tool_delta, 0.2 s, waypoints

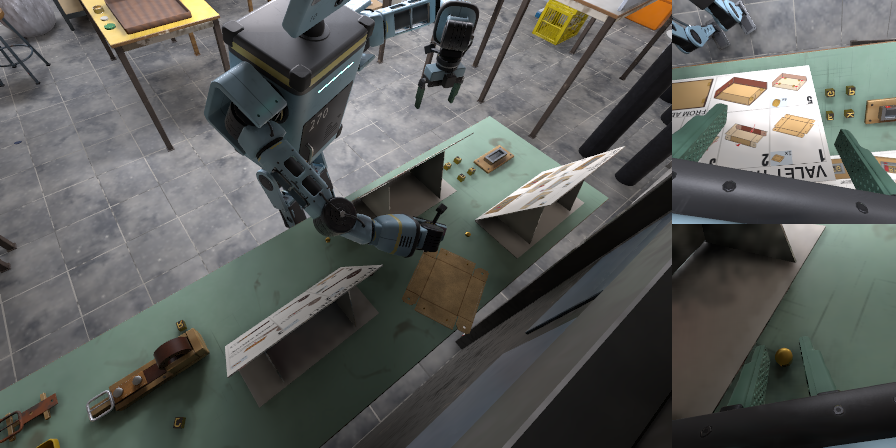R 354 973 660, 24 65 72, 95 -1 -31, 32. L 342 666 926, 0 100 0, 96 0 28, 110. Base. Camera 1795, 3 83 55, 100 -3 0

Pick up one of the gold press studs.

R497499502 L500500500 B500500500
